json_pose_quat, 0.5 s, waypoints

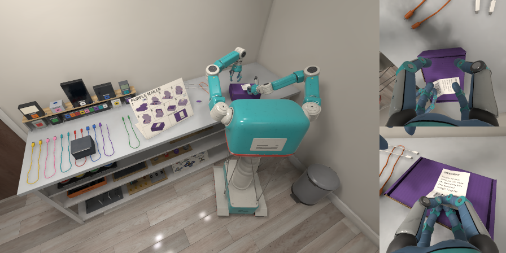R 497 -30 92, 75 34 -57, -8 -81 -58, 0, tips 0 -6 122, 6 0 121, 0 6 122, -5 0 121. L 547 94 169, -1 1 -100, 77 63 0, 60, tips 0 37 124, 36 0 123, 0 -37 124, -37 0 123. Base. Camera -758 446 973, 69 1 -73, 1 -100 0
{"right": {"position": [0.497, -0.030, 0.092], "rotation": [0.263, -0.873, 0.159, -0.380], "gripper": 0.000, "thumb": [0.000, -0.006, 0.122], "index": [0.006, 0.000, 0.121], "middle": [0.000, 0.006, 0.122], "ring": [-0.005, 0.000, 0.121]}, "left": {"position": [0.547, 0.094, 0.169], "rotation": [0.008, -0.428, -0.904, -0.002], "gripper": 0.060, "thumb": [0.000, 0.037, 0.124], "index": [0.036, 0.000, 0.123], "middle": [0.000, -0.037, 0.124], "ring": [-0.037, 0.000, 0.123]}, "base": [0.000, 0.000, 0.000]}

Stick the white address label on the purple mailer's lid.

{"right": {"position": [0.497, -0.003, 0.092], "rotation": [0.274, -0.878, 0.132, -0.370], "thumb": [-0.004, 0.016, 0.106], "index": [-0.015, 0.005, 0.106], "middle": [0.000, -0.029, 0.084], "ring": [0.025, 0.004, 0.092]}, "left": {"position": [0.546, 0.095, 0.169], "gripper": 0.061, "index": [0.037, 0.000, 0.123]}, "base": [-0.002, 0.003, -0.050]}
